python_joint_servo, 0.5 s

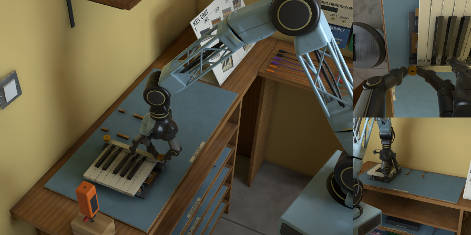R joints -9 28 16 110 -11 44 20, 625 231 86, 0 0 -100, 98 21 0, 19, tips 0 -22 175, 30 94 176, 0 21 178, -30 96 176. Torso joints 445. Camera -124 1021 1223, 49 -57 -67, -76 -65 0
arm.servo_j([-0.162, 0.484, 0.283, 1.921, -0.190, 0.763, 0.342])
arm.gripper.move(0.019)
arm.move_thumb(0.000, -0.022, 0.175)
arm.move_index(0.030, 0.094, 0.176)
arm.move_middle(0.000, 0.021, 0.178)
arm.move_ring(-0.030, 0.096, 0.176)
torso.move(0.445)

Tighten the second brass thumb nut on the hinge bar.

arm.servo_j([-0.354, 0.470, 0.047, 1.919, -0.039, 0.752, 1.149])
arm.gripper.move(0.004)
arm.move_thumb(0.000, -0.017, 0.173)
arm.move_middle(0.000, 0.009, 0.174)
